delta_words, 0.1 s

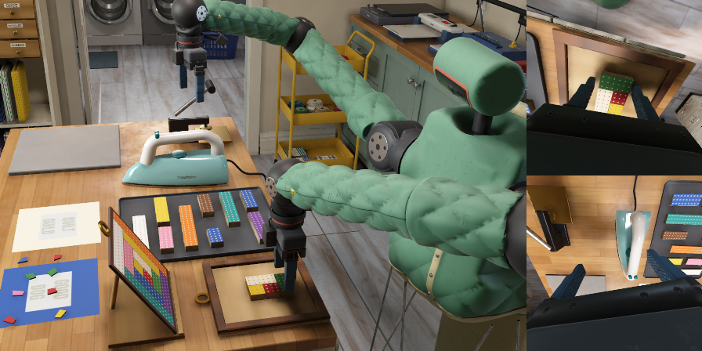R -175 534 1519, 0 100 0, 46 0 -89, 110. L 65 724 981, 0 100 0, 23 0 -97, 65. Camera 1669, 1 46 89, 100 -3 0

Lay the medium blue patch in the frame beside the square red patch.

R away 1 tipaway 0 L left 8 up 13 away 33 tipaway 0 open 6
